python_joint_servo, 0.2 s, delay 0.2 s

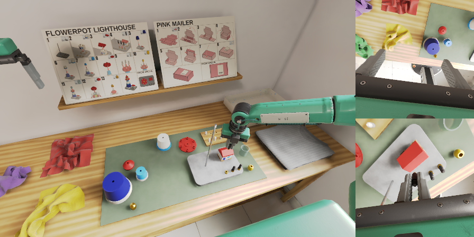R joints 92 64 -120 109 -99 63 77, 507 -379 935, 1 0 -100, -50 -86 0, 11. L joints 121 48 -106 86 110 -98 37, 626 328 1306, 0 0 -100, 0 -100 0, 110. Torso joints 756. Base. Head -15 44. Camera 135 -21 1551, 70 -18 -69, -26 -97 0
right.servo_j([1.607, 1.121, -2.090, 1.896, -1.729, 1.101, 1.336])
right.gripper.move(0.011)
left.servo_j([2.106, 0.829, -1.854, 1.498, 1.916, -1.715, 0.643])
left.gripper.move(0.110)
torso.move(0.756)
base.move(0.000, 0.000, 0.000)
head.move(-0.259, 0.763)

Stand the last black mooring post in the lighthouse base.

right.servo_j([1.507, 1.138, -2.148, 2.020, -1.907, 1.019, 1.511])
right.gripper.move(0.000)
left.servo_j([2.101, 0.830, -1.856, 1.500, 1.913, -1.710, 0.643])
torso.move(0.759)
